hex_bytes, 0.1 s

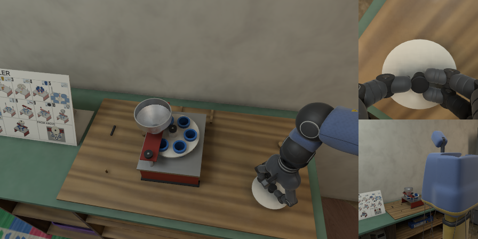R 277 835 339, 0 100 0, -47 -1 88, 16, tips 0 -21 158, 15 18 160, -15 18 160. Camera 907, -3 79 61, 100 4 0

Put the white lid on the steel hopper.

86688F73A800800800FD980080080080080F800800800800
